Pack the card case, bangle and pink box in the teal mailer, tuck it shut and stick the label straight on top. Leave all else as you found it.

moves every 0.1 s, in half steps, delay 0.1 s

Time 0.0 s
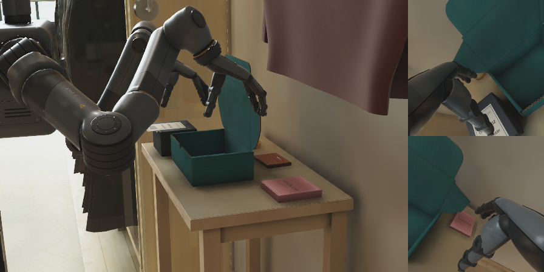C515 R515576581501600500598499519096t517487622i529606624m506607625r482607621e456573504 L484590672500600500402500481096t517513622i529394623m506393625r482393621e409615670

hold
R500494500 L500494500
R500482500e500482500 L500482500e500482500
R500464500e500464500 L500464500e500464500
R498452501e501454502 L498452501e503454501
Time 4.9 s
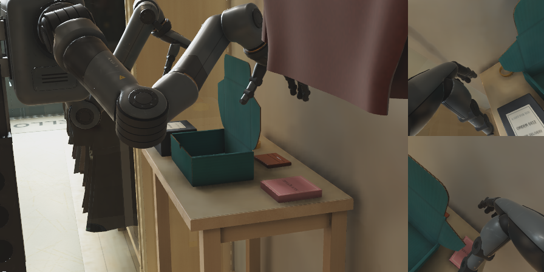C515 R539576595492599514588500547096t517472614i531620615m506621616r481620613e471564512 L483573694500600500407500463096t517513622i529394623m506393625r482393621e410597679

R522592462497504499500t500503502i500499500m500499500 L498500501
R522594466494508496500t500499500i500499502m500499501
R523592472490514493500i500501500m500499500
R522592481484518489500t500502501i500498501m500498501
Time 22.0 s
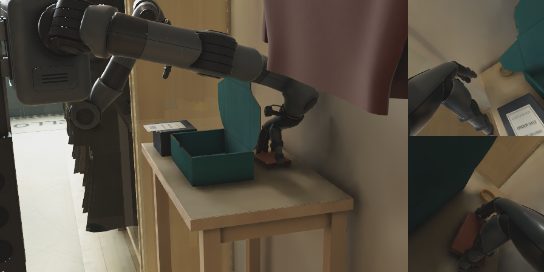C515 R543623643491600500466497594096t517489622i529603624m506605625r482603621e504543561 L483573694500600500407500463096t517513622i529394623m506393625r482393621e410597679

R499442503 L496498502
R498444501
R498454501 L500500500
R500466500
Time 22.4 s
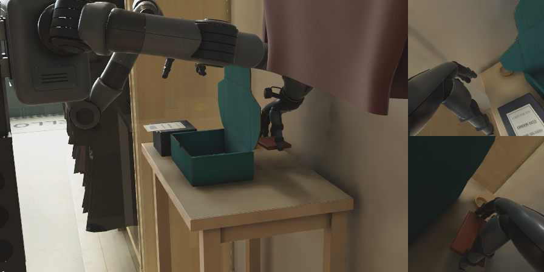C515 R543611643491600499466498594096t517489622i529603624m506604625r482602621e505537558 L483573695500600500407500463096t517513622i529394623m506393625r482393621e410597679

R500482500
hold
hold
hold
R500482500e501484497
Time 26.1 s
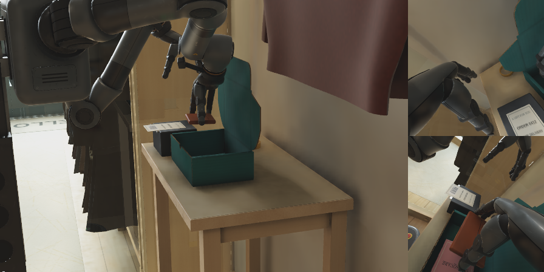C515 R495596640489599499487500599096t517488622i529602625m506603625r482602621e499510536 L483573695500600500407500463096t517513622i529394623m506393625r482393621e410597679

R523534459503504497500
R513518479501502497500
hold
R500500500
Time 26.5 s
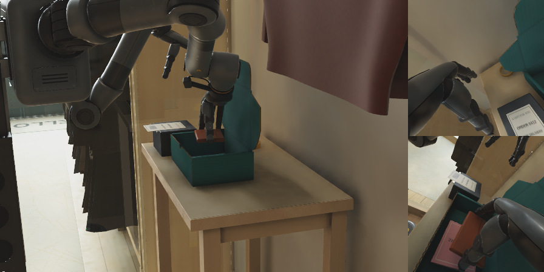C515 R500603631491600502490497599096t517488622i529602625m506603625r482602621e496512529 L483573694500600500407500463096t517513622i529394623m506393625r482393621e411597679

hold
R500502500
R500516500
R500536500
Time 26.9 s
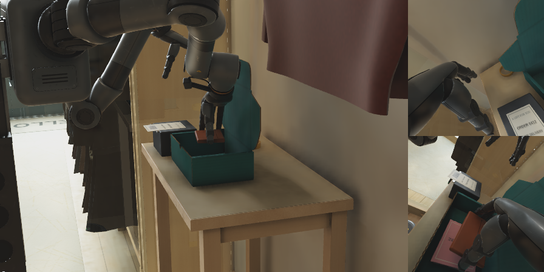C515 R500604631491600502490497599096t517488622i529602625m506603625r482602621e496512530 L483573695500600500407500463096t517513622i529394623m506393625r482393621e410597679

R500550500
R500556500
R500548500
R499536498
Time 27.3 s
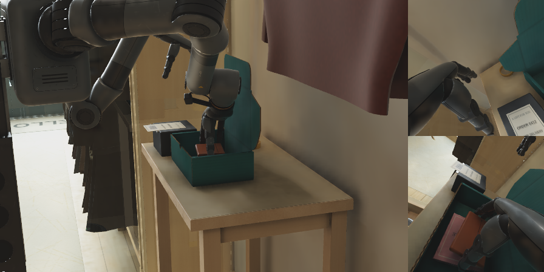C515 R500616631491600501490498599096t517488622i529602625m506603625r482602621e498519533 L483573695500600500407500463096t517513622i529394623m506393625r482393621e410597679

R499526498
R499522498t501507502i499493502r500498500
R500514500t500502501i500498501r500499500
Rt500499500i500501500m500501500r500501500
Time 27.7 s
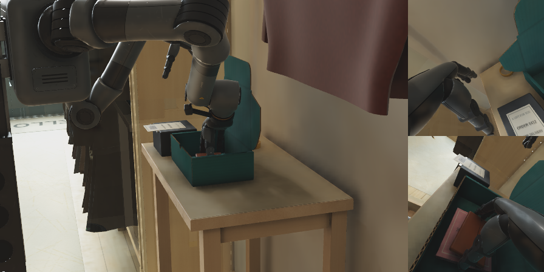C515 R500620631491600502490497599096t517487622i529602625m506603624r483602621e499522534 L483573695500600500407500463096t517513622i529394623m506393625r482393621e410597679

Rm500502500r500502500
Rt500499500i500502499m500503500r500502500
Rt500499499i500502499m500503500r500502500
Rt500494497i501506497m500506498r499506498
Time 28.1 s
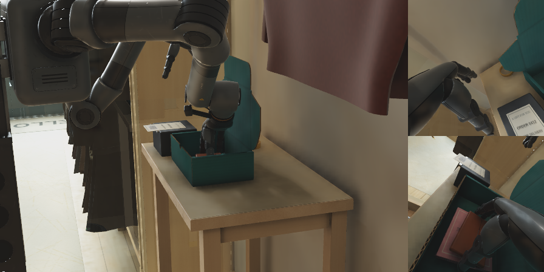C515 R500620631491600502490497599096t517486621i529604624m506606624r482604621e499522533 L483573695500600500407500463096t517513622i529394623m506393625r482393621e410597679

Ri501506497m500507497r499507498
Rt500497499
Rt500501500m500502499r500503499
R500494500m500499500 L504502498500502500500t500498501i500502501m500503500r500503500
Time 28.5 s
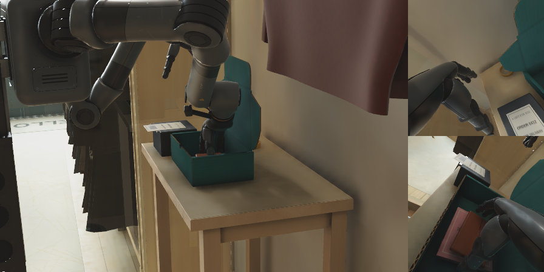C515 R500620631491600502490497599096t517481619i529610621m506613622r482611619e499522533 L483573695500600500407500463096t517513622i529394623m506393625r482393621e410597679

R500474500 L521516497500510500500t500496501i500504501m500505500r500505500e487496521
R500450500t500503502i500499501m500497502r500496502 L541532495500518500500m500505500r500505500e477492547
R501428502500502500500t500508504i499493504m500492503r501491502 L562548492499528498500t500496501i500505501m500505500r500504500e477488561
R500414500t500512504i499489504m500488502r501487502 L577558490497534499500t500494501m500501500r500503500e491488543
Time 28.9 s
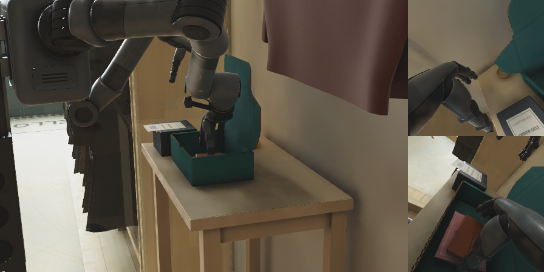C515 R500613631491600502490497599096t517483620i529610621m506610623r482609620e498518532 L489577694500600501404500472094t517509623i529398625m506398625r482398621e408597684

R502404490t500512503i499489503m500488501r501489500 L583562489497536497500t500490502i500504501m500501500e507490521
R505398478501500502500t500508501i499491501m500489500r501488500 L586564488497538497500t500499500i500501500m500501500
R507402462503502503500t500503500i499490500m500487500r501488500 L586564486498538496500
R511412447504504505500t500506500i499490500m500488500r501488500 L582562487498538496500i500499499
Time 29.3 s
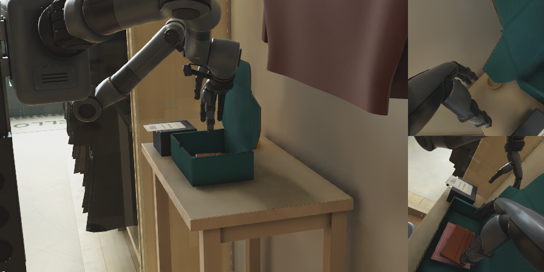C515 R501592628491600503491496600082t517497624i528596625m506595624r483593621e492509525 L507591692500600498400500499085t517503624i528402625m506400625r483400621e410594690

R515430425505504506500t500510500i499490500m500488500r501488500 L579560486498538496500
R517448411505504506500t500512500i499490500m500488500r501488500 L573554487498538496500i500499500
R519468401505506506500t500511500i499490500m500488500r501488500 L558544483499538498500
R521480396506506508500t500511500i499489500m500489500r500495500 L541532479501538497500
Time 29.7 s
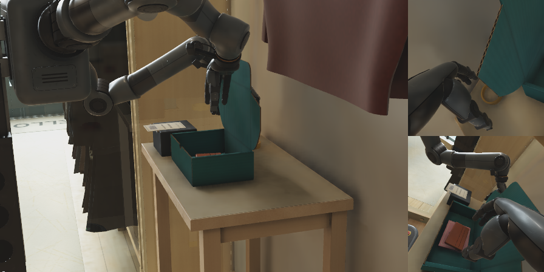C515 R504578609488599508496491600054t517509624i527581625m506578624r485576621e473504507 L525604688500600497405501531089t517506624i528400625m506400625r483401621e420589693

R521490394506506508500t500510500i499490500m500495500r500495500 L526520480501536497500
R520498393505508506500t500510500i499494500m500497500 L520516480501536497500
R517508392507510506500t500501500i500497499m500498500 L516518482501538497500
R514520395509512505500t500505499i500495499m500497500 L513522485501538497500
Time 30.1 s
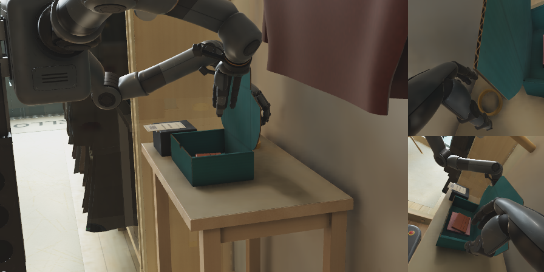C515 R508577589484598514501486599036t517519624i526572625m506572624r485572621e461504500 L529607684500600498415501552089t517506623i528400625m506400625r483401621e425586694

R508546411506518495500t500503500i500499500m500499500e443504480 L509524490501534497500
R505570428505522482500t500504500i500498500 L506526495502532499500
R505566443505524476500t500501500i500502500m500501500 L501524497500524500500
R508552450504524479500m500501500 L500516500500516500500
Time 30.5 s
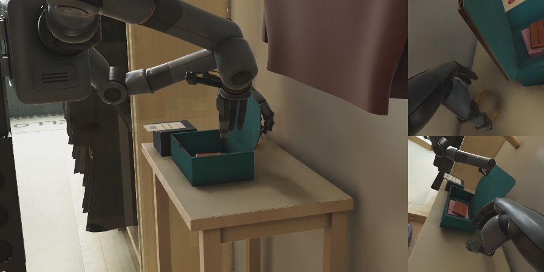C515 R510587572494597521513480597031t517522624i526570625m506570624r485571621e449504496 L531613682501600499431501572089t517506623i528400625m506400625r483401621e429582696

R506530469504520485500 L498508501500508500500
R502512486505514491500
R500502496503508497500
R499500498 L502500499
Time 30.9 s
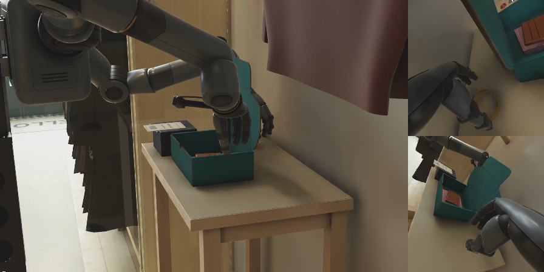C515 R512593567506597525524474594032t517522623i526571624m506571624r485571621e442504495 L531614682501600499435502576089t517506623i528400625m506400625r483401621e430581696

hold
hold
L499516503
L497532508
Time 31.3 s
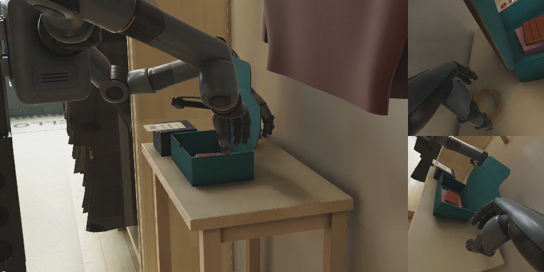C515 R511593566506597525524474594032t517522623i526571624m506571624r485571621e442504495 L531615682501600499435502576089t517506623i528400625m506400625r483401621e430581696

R500500500 L496538506
L499536503
L500534500
L500528500
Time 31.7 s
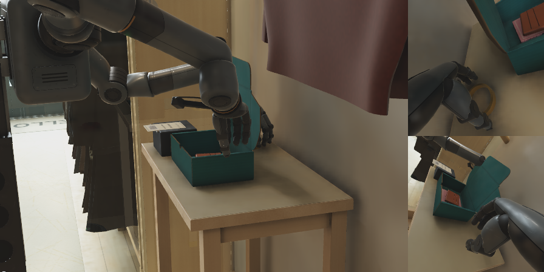C515 R511593566506597525524474594032t517522623i526571624m506571624r485571621e442504495 L531623683501600499434502576089t517506623i528401625m506400625r483401621e430582695

L500516500
L498512501500500500500
Lt500494500i500504500m500506501r500505500
hold
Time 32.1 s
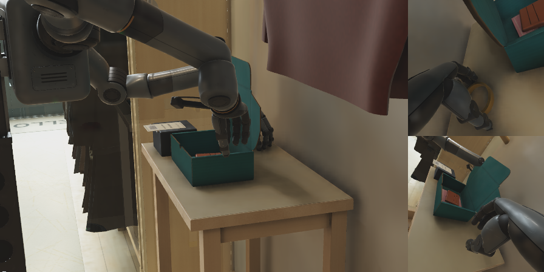C515 R511593566506597525524474594032t517522623i526571624m506571624r485571621e442504495 L531624683502600498435503576089t517506623i528401625m506401624r483401621e429582695

Li500504499r500505500
Lt500492501i500504500r500505500
Lt500492501i500505500r500505500
Lt500492501i499506500m500501500r500505500
L497510503r500505500
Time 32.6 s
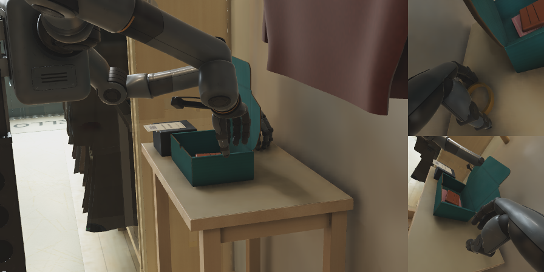C515 R511593566506597525524474594032t517522623i526571624m506571624r485571621e442504495 L531624683502600499435503576082t517504623i528408625m506402624r483409621e429582695

Lt500492501i500505500r500505500
Li499505500r500505500
L500512500i499505500r500505500
Lt500498500i499505500r500505500
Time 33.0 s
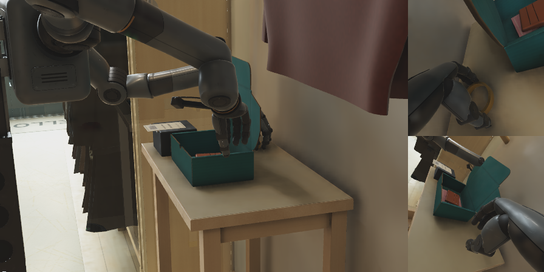C515 R511593566506597525524474594032t517522623i526571624m506571624r485571621e442504495 L531624683502600499435502576078t517502623i527413625m506401624r484415621e429582695

Li499506500r500505500
Lr500505500
Lr500505500
Li499506500r500505500
Lr500505500
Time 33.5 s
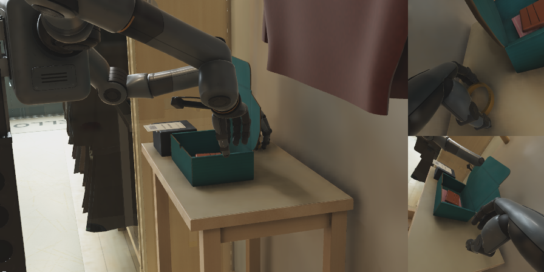C515 R511593566506597525524474594032t517522623i526571624m506571624r485571621e442504495 L531624683502600498435502576077t516503623i527415624m506403624r485424621e430582695

Lr500505500
L497512503r500505500
Lr500505500
Li499505500r500502500
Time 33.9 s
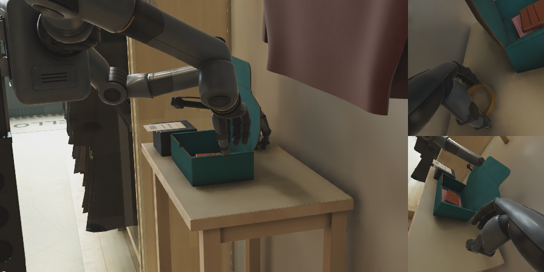C515 R511593566506597525524474594032t517522623i526571624m506571624r485571621e442504495 L531624683502600498435502576077t516503623i527416624m506403624r485429621e430582695

Lt500493501i500503500m500502500r499487500
Lt501488501i500505500m500503500
Lt501484501i499507500m500505500
Lt501484501i499508500
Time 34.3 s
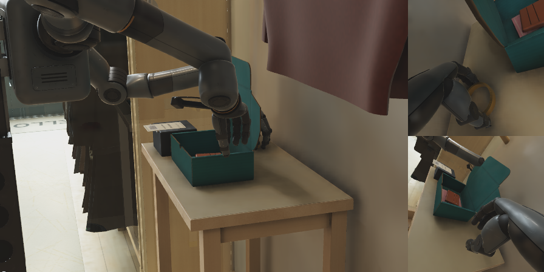C515 R511593566506597525524474594032t517522623i526571624m506571624r485571621e442504495 L531624683502600499435502576074t516501623i527416625m506404624r484418621e430582695

L498502501t501485501i499509500r500502500
L500484500500502500500m500502501r500502500
L503456497499504498500
L503426492499506498500t501489500i499511499r500501500
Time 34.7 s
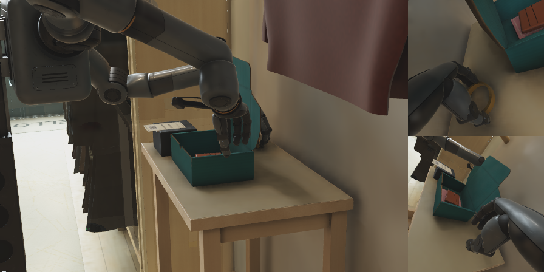C515 R512593567506597525524474594032t517522623i526571624m506571624r485571621e442504495 L531622683501600499435502576068t516497624i527415625m506408625r484418621e429582695

L501410488498508496500
L502402484498508496500
L502402484498506496500e519484503
L503402483498504495500
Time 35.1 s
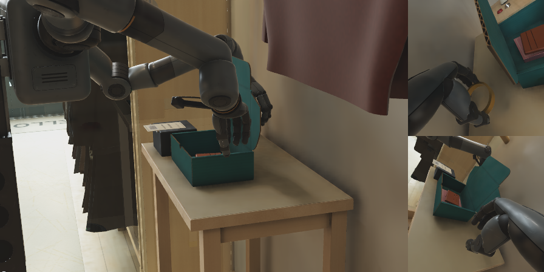C515 R511593566506597525524474594032t517522623i526571624m506571624r485571621e442504495 L532603680504600498440504580068t516497624i527416625m506409625r484419621e432579697

L504402480498504495500
L503400481498502495500
L501402482498502495500
L501404482498502495500
